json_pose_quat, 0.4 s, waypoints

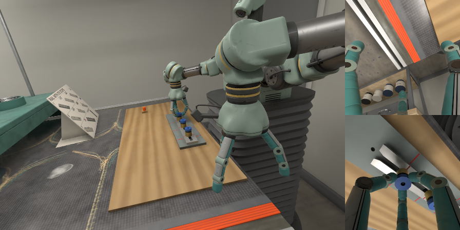R 353 -174 71, 0 0 -100, -17 98 0, 25, tips 0 -20 146, 18 10 146, -18 10 145. L 345 463 175, 0 0 -100, 0 -100 0, 142, tips 0 82 147, 71 -41 147, -71 -41 147. Base. Camera 522 763 436, -13 -92 -36, -98 18 -12
{"right": {"position": [0.353, -0.174, 0.071], "rotation": [0.000, 0.087, -0.996, 0.000], "gripper": 0.025, "thumb": [0.000, -0.020, 0.146], "index": [0.018, 0.010, 0.146], "middle": [-0.018, 0.010, 0.145]}, "left": {"position": [0.345, 0.463, 0.175], "rotation": [0.001, -1.000, 0.000, 0.000], "gripper": 0.142, "thumb": [0.000, 0.082, 0.147], "index": [0.071, -0.041, 0.147], "middle": [-0.071, -0.041, 0.147]}, "base": [0.000, 0.000, 0.000]}

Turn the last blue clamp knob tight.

{"right": {"position": [0.352, -0.173, 0.071], "rotation": [0.001, -0.233, -0.973, 0.000], "gripper": 0.027, "thumb": [0.000, -0.022, 0.146], "index": [0.020, 0.011, 0.146], "middle": [-0.020, 0.011, 0.146]}}
